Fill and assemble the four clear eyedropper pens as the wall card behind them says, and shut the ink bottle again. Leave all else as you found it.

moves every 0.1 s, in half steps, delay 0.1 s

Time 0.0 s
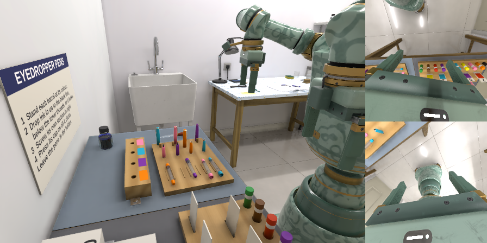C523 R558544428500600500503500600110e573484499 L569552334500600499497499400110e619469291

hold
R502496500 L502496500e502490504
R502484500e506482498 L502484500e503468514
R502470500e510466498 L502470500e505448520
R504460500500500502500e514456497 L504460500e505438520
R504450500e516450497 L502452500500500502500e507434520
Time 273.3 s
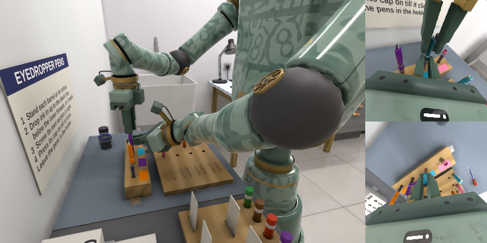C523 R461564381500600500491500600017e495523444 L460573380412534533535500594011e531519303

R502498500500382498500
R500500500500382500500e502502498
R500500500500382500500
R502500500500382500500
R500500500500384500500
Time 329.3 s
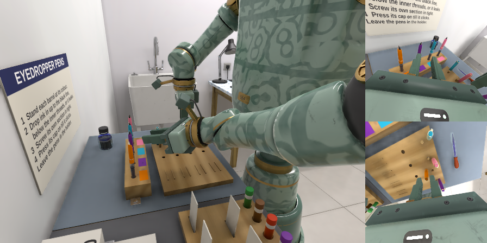C523 R501570401500600500488500599020e503529472 L476562365414530542544500590026e542511282

hold
hold
R502518500
R504536502500500502500
R504542502
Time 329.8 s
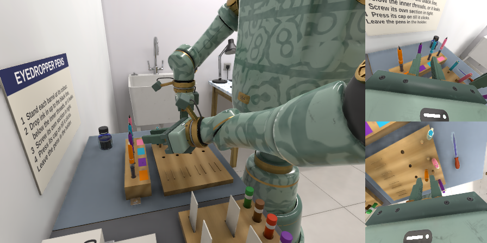C523 R501574401500600500488500599020e506531472 L476562365414530542544500590026e542511282

R502542500
R500540500
R500534500
R500518500
R502504500
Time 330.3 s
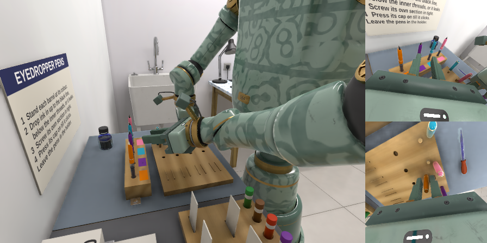C523 R501583401500600500488500599020e510534472 L476562365414530542544500590026e542511282

hold
hold
R500500500
hold
hold
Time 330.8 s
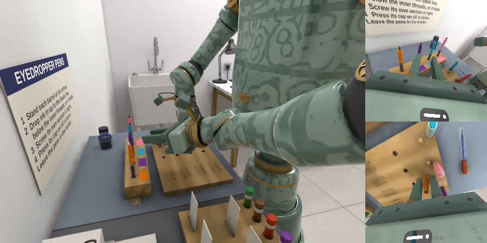C523 R501583401500600500488500599020e510534472 L476562365414530542543500590026e542511282

R500498500500500500480
hold
hold
hold
hold
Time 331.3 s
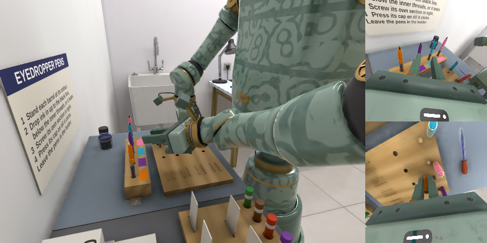C523 R501583401500600500488500599011e510534472 L476562365414530542544500590026e542511282

hold
R502496500
R502474500
R500448500500498500500e480484497
R500428500500492500500e464474494
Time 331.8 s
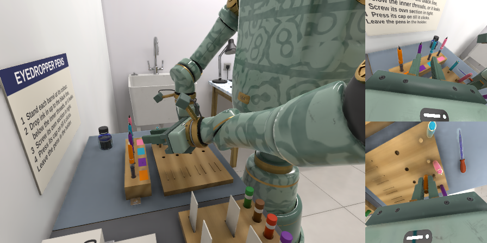C523 R501577401499600500488500599011e508533472 L476561365414530542543500590026e542511282

R500416500500484498500e448460493
R498406498502474498500e434442489
R490402492502468498500e431430481
R469416474502464498500e440438465
R446438455500464498500e450448452
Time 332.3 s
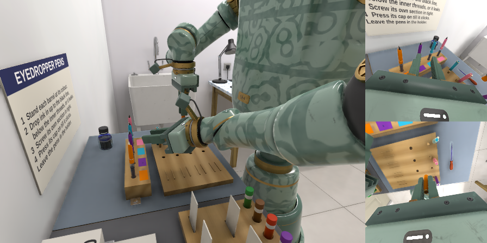C523 R498553398500600500463500593011e492518468 L476561366414530542543500590026e542511282

R431466441500466500500e465464442
R423484430500466502500e483486433
R428494424500468502500e492492424
R434496417498468502500e494488418
R444496409498468502500e502492408
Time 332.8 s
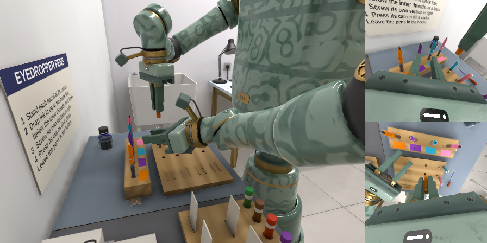C523 R479548379501600501436500577011e487511448 L476562365414530542543500590026e542511282

R455496404498470502500e515496397
R463496402498470502500e525492393
R468498408498472502500e529486399
R479506431498478502500
R488512457500486504500
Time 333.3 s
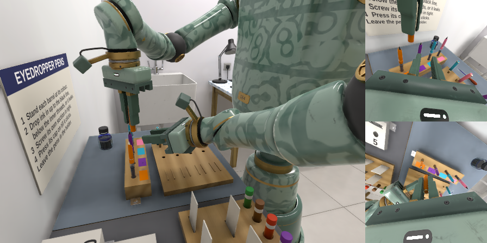C523 R469548355501600501418501558011e492508422 L476562365414530542543500590026e542511282

R495508482
R498504496
R500502500498500500500
hold
hold
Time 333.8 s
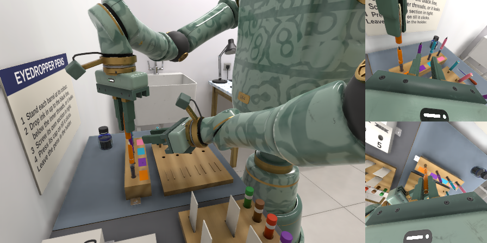C523 R468549352500600500417500556011e493508419 L476562365414530542544500590026e542511282

R502502500
R504504498
R504508498
R502510498
R502510500
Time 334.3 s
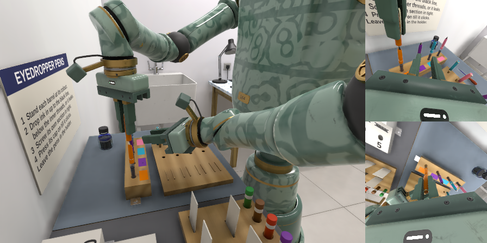C523 R469551352500600500417500556011e494508419 L476562365414530542543500590026e542511282

R502510502
R500510502
R500510500
R502508498
R502508500
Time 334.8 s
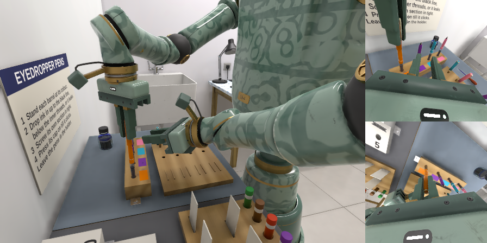C523 R469554352500600500417500556011e495509419 L476562365414530542543500590026e542511282

R500510500
R500510500
R502510500
R502510500
R502510500
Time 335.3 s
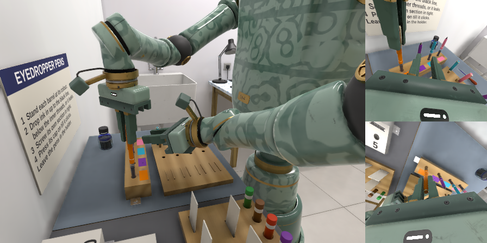C523 R469557352500600500417500556011e495510419 L476562365414530542543500590026e542511282

R502510500
R500510500
R500510500
R500508500
R500508500
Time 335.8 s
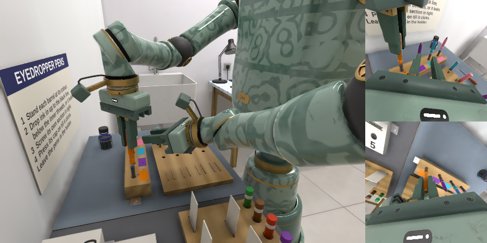C523 R469560352500600500417500556011e496511418 L476562365414530542543500590026e542511282

R502510502
R502510502
R500508500
hold
hold
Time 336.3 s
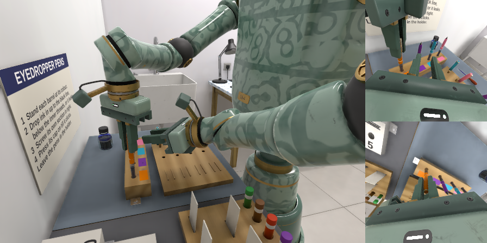C523 R469562352500600500417500556011e497512418 L476562365414530542543500590026e542511282

hold
hold
R500498502500500500510
R500498502500500500509
hold
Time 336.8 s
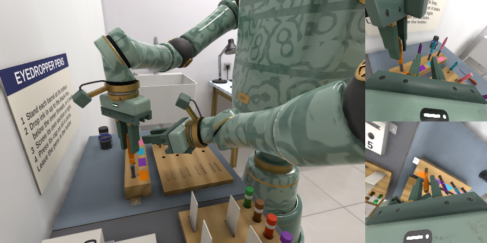C523 R469562352500600500417500556020e496512419 L476562365414530542544500590026e542511282

hold
R502486500
R502460500
R500444500
R500442500
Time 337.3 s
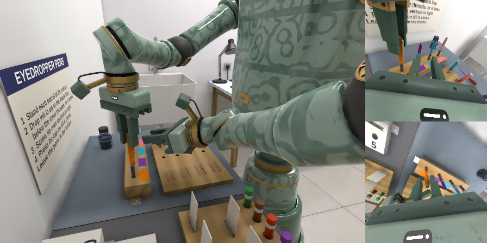C523 R469555352500600500417500556020e495510419 L476562365414530542544500590026e542511282

R502456500
hold
R502496500
hold
R500498500
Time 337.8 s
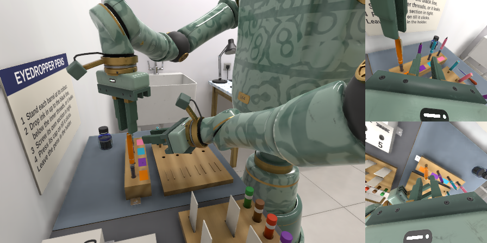C523 R469549352500600500417500556020e493508419 L476562365414530542543500590026e542511282

hold
hold
R500500498500500500480
hold
hold
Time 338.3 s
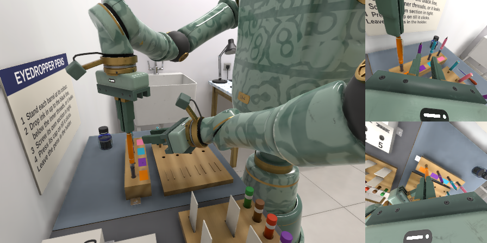C523 R469549351500600500417500556000e494507418 L476562365414530542543500590026e542511282

R500500500
R500502500
R502506500
R502514500
R500518502
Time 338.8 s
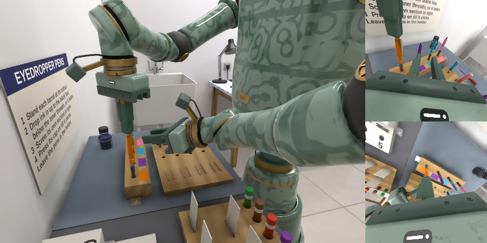C523 R469551351500600500417500556000e494508418 L476562365414530542544500590026e542511282

R500520502
R500526502
hold
R500522504
R500512506
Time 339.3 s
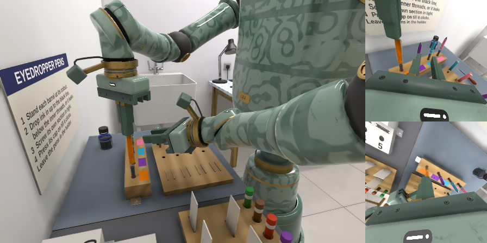C523 R469551351499600500417500555000e494508418 L476561366414530542543500590026e542511282

R500502506
R500492502
R502484500
R502486500
hold
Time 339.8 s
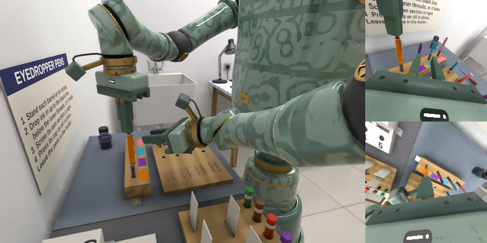C523 R469549351500600500417500555000e494507418 L476562365414530542544500590026e542511282

hold
R511500527500490500520
R523502555500480500500
R532510580500474500500e490542582
R540516592500468500500
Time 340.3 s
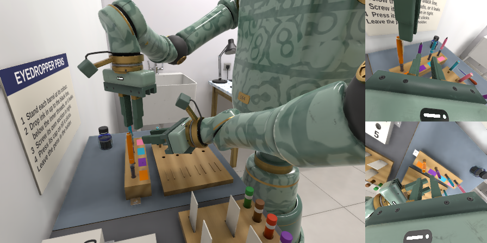C523 R473550362499600499411500545020e492513430 L476562365414530542544500590026e542511282

R543520594502464498500e487524603
R545522594502464498500e491514602
R552524591502464498500e505520596
R558522587502464498500e516524587
R564522583502464498500e522524581
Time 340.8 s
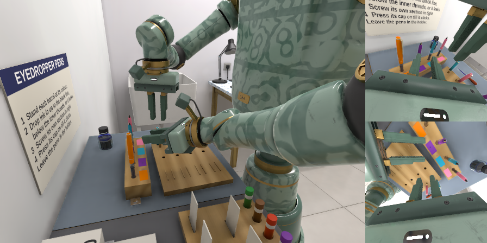C523 R486556386499600499401499513020e492520456 L476562365414530542544500590026e542511282

R568522579502464498500e528524577
R573522574502464498500e535522572
R579522572502464498500e539520568
R579522570502466498500e545520566
R575526566502466498500e551522563
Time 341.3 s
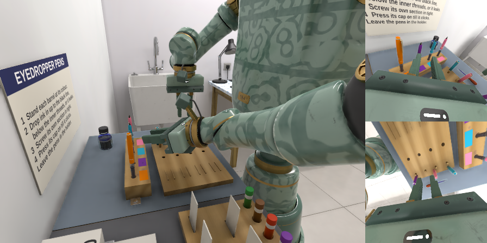C523 R505561406500600500402500480020e502526476 L476562365414530542544500590026e542511282

R550538542502470500500e556530543
R523548519502476500500e555534523
R508532506500486498500
hold
hold
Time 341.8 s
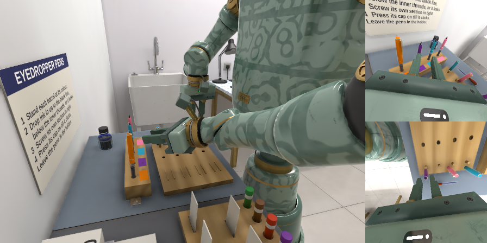C523 R512570412500600500407500463020e513532483 L476562365414530542544500590026e542511282

R500500500
hold
hold
hold
R502516498
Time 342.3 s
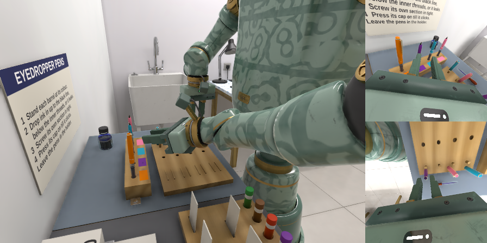C523 R512570412500600500407500463020e513532483 L476562365414530542544500590026e542511282

R504534498
R504542500
R502544500500500502500
R502540500
R500534500e524512501
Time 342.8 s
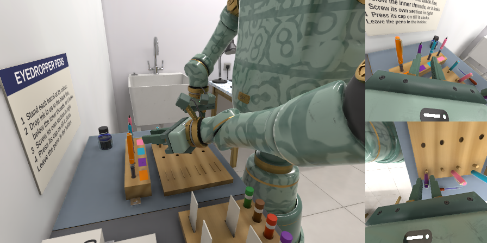C523 R513580412500600500407500463020e521536483 L476562365414530542544500590026e542511282

R500520500
hold
hold
R500498500500500500480
hold
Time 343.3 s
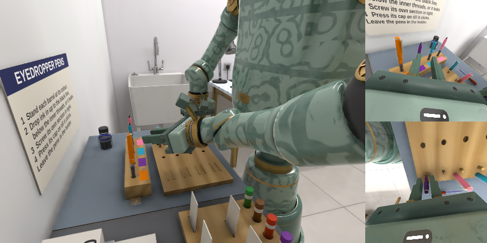C523 R513583412500600500407500463018e523537483 L476562365414530542544500590026e542511282

hold
hold
hold
hold
R500496500
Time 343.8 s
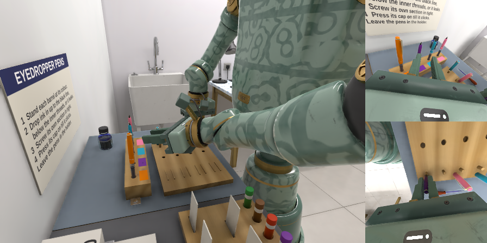C523 R513583412500600500407500463011e522537483 L476562365414530542544500590026e542511282

R500474500
R496452496
R477446479500504500500
R456448458500510500500
R441454443500514500500
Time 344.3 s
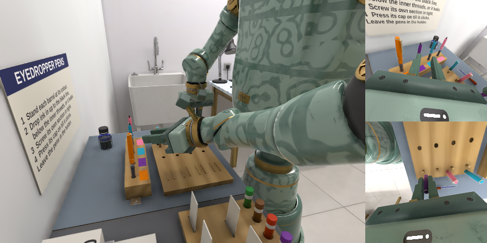C523 R508572407499600500406499466011e513534477 L476561366414530542543500590026e542511282

R433458435500516500500
R429458432500516500500e429458432
R429458432500516500500
R429458432498516500500
R431458433498516500500
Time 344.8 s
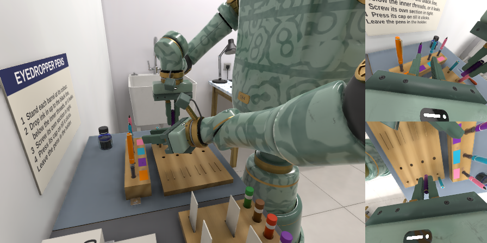C523 R490562391500600501402500479011e498525462 L476562365414530542543500590026e542511282

R431458435498516502500
R431458435498514502500e477466429
R431458435498514502500e486466423
R435464439500514502500e490466425
R450480454500512502500
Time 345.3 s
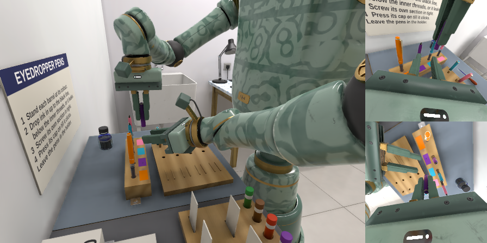C523 R471550373500600500400501493011e489515442 L476561365414530542543500590026e542511282

R467496468498508502500
R485500487
hold
R500500502
R500502500
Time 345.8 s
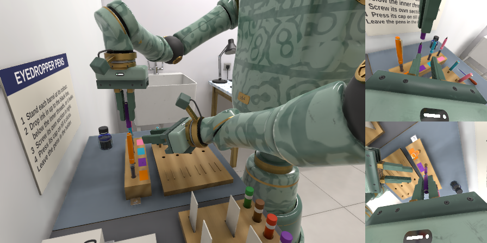C523 R465549367500600500400500498011e489511433 L476562366414530542544500590026e542511282

hold
hold
hold
R502500500
R502504498
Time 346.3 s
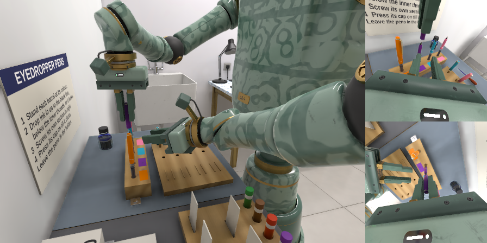C523 R465549367500600500400500498011e489511433 L476562365414530542543500590026e542511282

R502508496
R502510498
R500510500
R500510500
R500510500
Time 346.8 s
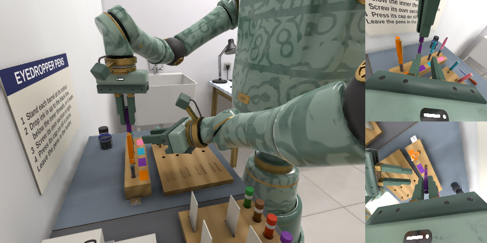C523 R465552366500600500400500498011e490513432 L476562365414530542544500590026e542511282

R500510500
R502510502
R502510500
R500510500
R500510500
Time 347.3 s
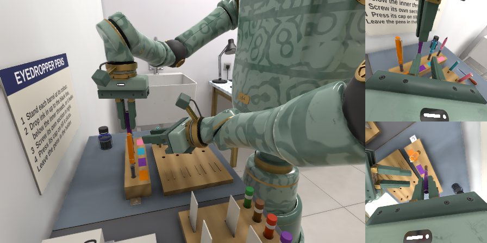C523 R465555366500600500400500498011e491514432 L476562365414530542543500590026e542511282

R502510500
R502510500
R500508500
R500508500
R502510500
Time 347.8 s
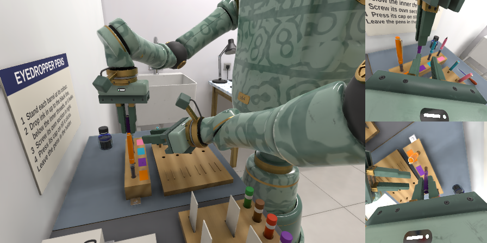C523 R465558366500600500400500498011e492515432 L476562365414530542543500590026e542511282

R502510502
R500510502
R500510500
R502510500
R502512500
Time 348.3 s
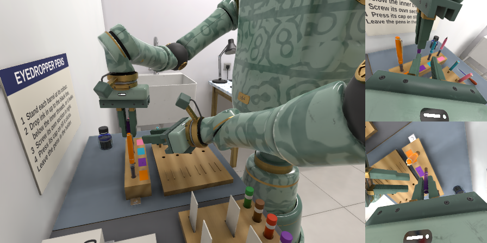C523 R465560366500600500400500498011e493516432 L476561365414530542544500590026e542511282

R500510500
R500500500
hold
hold
hold
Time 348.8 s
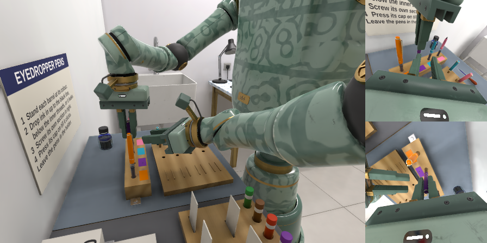C523 R465561366500600500400500498011e493517432 L476562365414530542544500590026e542511282

hold
hold
L491512478500494498500
L480526461498486496500
L471536481498480494500
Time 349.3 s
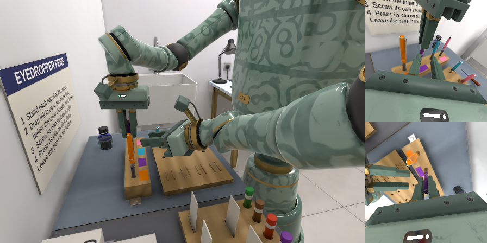C523 R465561366500600500400500498011e493517432 L475564362413531539540499591026e543511282

L466542508498478494500
L467536522496484496500
L471524525498490498500
L471514519
L473512513
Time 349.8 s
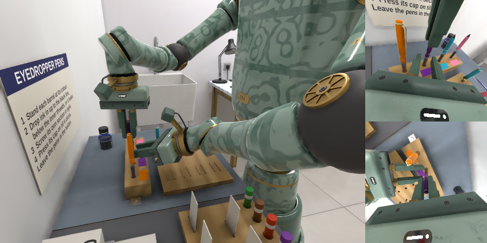C523 R465561366500600500400500498011e493517432 L465573365410534526527500596026e538519293

L482506507
hold
hold
hold
hold
